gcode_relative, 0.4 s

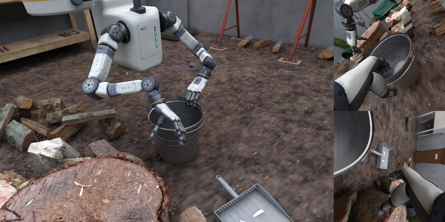R 484 -298 299, 18 -56 -81, 84 51 -17, 96, tips 15 -12 123, 21 106 124, 4 106 125, -13 107 122, -28 104 102. L 348 42 255, 0 -10 -99, 0 99 -10, 60, tips 15 -9 124, 21 -84 126, 4 -84 125, -12 -85 122, -27 -87 109. Camera 955 -737 849, -60 58 -55, 72 69 -7

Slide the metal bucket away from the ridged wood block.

T2 G91 G1 X0.0 Y0.0 Z0.0 A0.0 B0.0 C0.0 S13.1
T2 M100 (thumb) 3.8 -32.3 -2.4
T2 M100 (index) 0.7 22.6 -2.1
T2 M100 (middle) -0.1 20.8 -4.0
